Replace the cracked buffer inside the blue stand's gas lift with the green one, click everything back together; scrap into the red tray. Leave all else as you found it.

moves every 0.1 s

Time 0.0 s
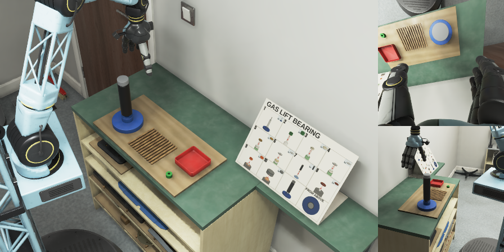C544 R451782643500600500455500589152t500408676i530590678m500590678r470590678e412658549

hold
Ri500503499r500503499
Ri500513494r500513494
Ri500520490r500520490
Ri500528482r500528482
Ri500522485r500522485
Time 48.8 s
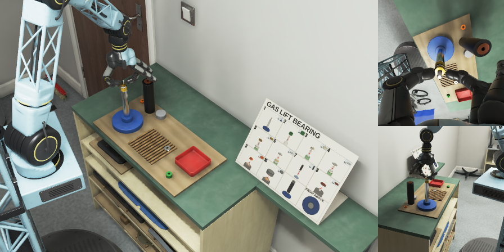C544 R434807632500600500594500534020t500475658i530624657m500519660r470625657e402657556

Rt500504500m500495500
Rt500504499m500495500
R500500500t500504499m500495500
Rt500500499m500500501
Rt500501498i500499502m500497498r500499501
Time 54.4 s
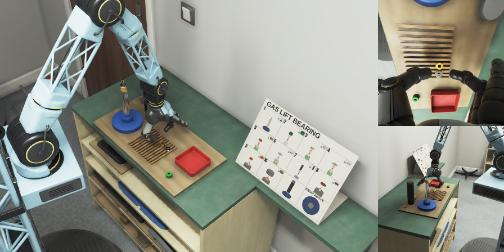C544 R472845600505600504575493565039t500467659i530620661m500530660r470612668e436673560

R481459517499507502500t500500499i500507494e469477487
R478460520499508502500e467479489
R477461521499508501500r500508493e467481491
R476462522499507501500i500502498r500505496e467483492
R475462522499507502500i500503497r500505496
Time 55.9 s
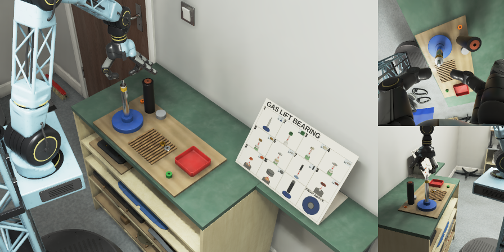C544 R434796632500600500594500534040t500468658i530622659m500531660r470623659e397655549

R496505503
R499504501
hold
hold
hold
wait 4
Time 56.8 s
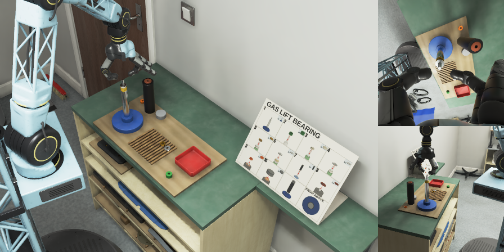C544 R434797633500600500594500534040t500468658i530622659m500531660r470622659e398655551

R500511499t500504500i500503498m500496500r500502498
R500522499t500505500m500495500
R500523500t500505500m500495500
R500518500t500504500m500495500
R499511499m500495500
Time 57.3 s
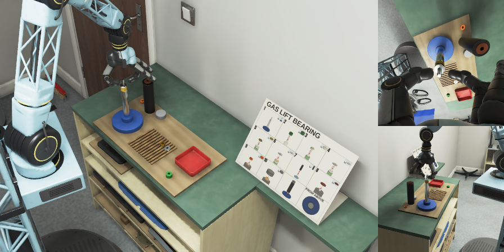C544 R434806633500600500594500534030t500472658i530624657m500526660r470621660e401657556

R500507499t500502500m500495500
Rt500503500m500495500
Rt500503500m500495500
Rt500504500m500495500
Rt500504500m500495500
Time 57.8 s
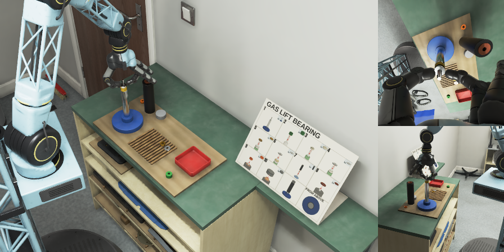C544 R434808632500600500594500534020t500475658i530624657m500519660r470621660e402658556

Rt500504500m500495500
R500500500t500500499m500499499
Rt500502498i500498502m500496498r500502498
Rt500504497i500493506m500493496r500498501
Rm500492496r500494505
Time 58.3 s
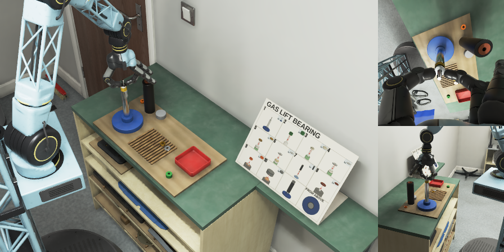C544 R434808632500600500594500534017t500476658i530621660m500517660r470618663e402658556

Ri500492506r500492506
Rt500506497i500492506m500491496r500494504
Ri500492506r500495503
Ri500492505r500499501
Ri500492505r500502499
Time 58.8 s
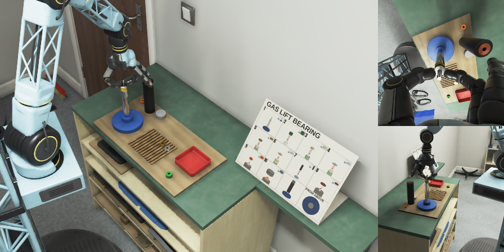C544 R434808632500600500594500534017t500476658i530609669m500517660r470605672e402658556

R500500500i500492505
R500496500i500492505
R500492500i500492505
R500485500
R500480500
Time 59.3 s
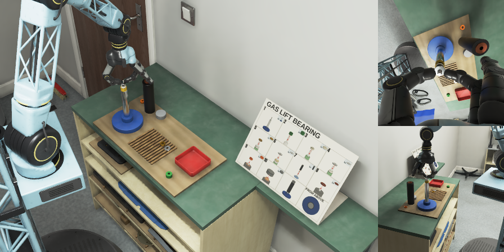C544 R434803632500600500594500534017t500476658i530599675m500516660r470608670e401657554

R500477500
R501478499
R505482496
R509488492
R516499487500498500500
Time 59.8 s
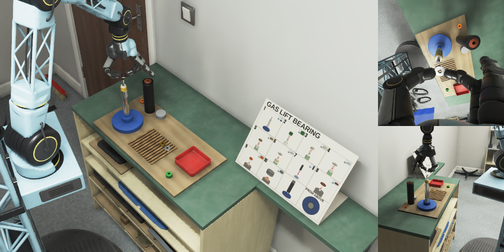C544 R437794630500600500594500534017t500476658i530598675m500517660r470608670e397654548

R522510482500495499500
R527521477500494499500
R529528475501493498500
R529533475501492498500
R527536477501492498500
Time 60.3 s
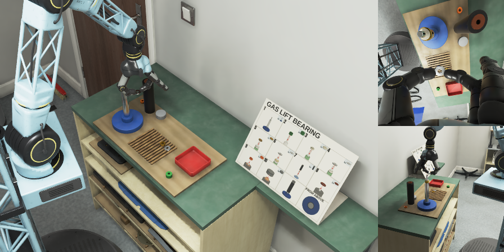C544 R451808618502600502589498546017t500476658i530598676m500516660r470608670e404656549

R525538478501493498500
R524539479501493498500
R522541480501492498500
R520543483501492498500
R517544485502493498500
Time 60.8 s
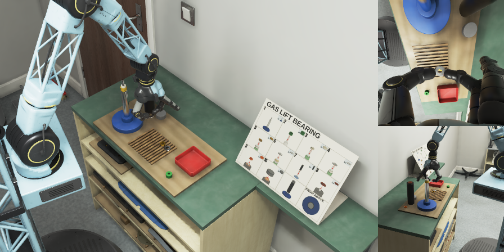C544 R463828609504600503582495557017t500476658i530598676m500516660r470608670e420663556

R515545486502493497500
R512546489501492497500
R509546492501493498500
R505538496501496499500
R502528497501498499500
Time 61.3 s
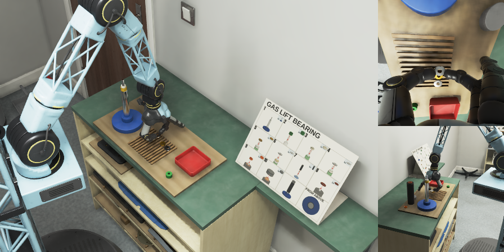C544 R469852603506600506574492567017t500476658i530598676m500516660r470608670e437676565

R499518499
R499512500500500499500
R500507500
R500504500
R500502500
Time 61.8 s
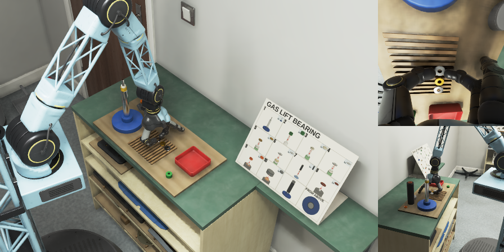C544 R469859603507600506574491567017t500476658i530598676m500516660r470608670e440680570

hold
hold
R500501500t500504498m500493497
Rt500501499m500498499
R500501500t500499500m500501500
hold
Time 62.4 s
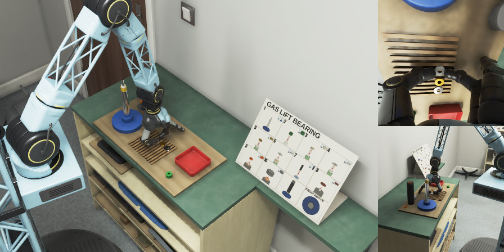C544 R469859603507600506574491567017t500476658i530598676m500517661r470608670e440681571

R500497500t500498501m500501500
R500493500t500498501m500502500
R500489500t500496500i500509495m500505500r500505496
R499486500t500494500i500515491m500508500r500508494
R498474502500502500500t500494499i500519487m500509499r500508494
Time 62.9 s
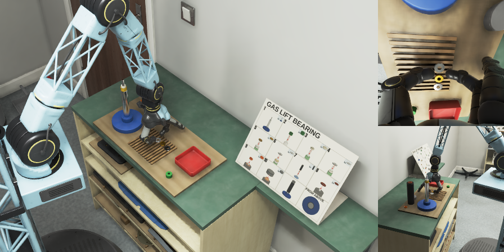C544 R469856603507600506574491567023t500474658i530602674m500520661r470610669e438678568

R495461505499503501500t500497500i500517487r500511491
R490453509499505502500i500512490r500509492
R485452513499508502500i500508493m500501500r500508493
R481452516499509502500
R478453519499508502500i500503498
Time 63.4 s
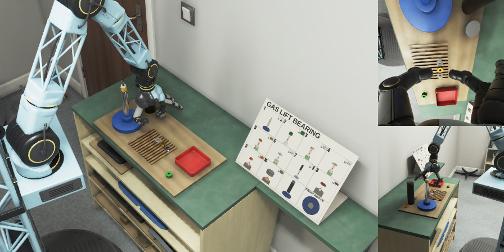C544 R464834608506600505580492560034t500470658i530622658m500528660r470623658e420664557

R477455520498508502500
R475457522498509503500
R473458524499509503500
R472460524499509503500
R470462526498509502500
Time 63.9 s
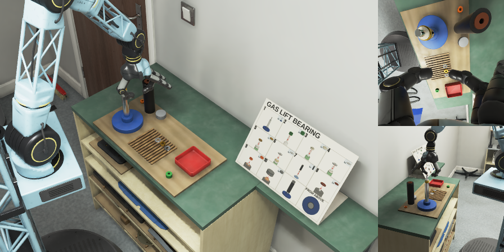C544 R450810619503600502589496546034t500470658i530625657m500527660r470624657e403656550

R470466527498508502500
R473474524499506502500
R478484519499505502500
R484495514
R490502510500501501500
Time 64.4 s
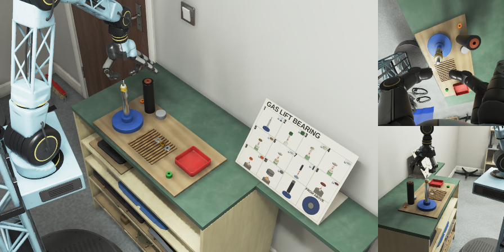C544 R436796631501600500594500534034t500470658i530625657m500527660r470624657e396655550

R496505504
R499505500
hold
R500501500
hold
hold
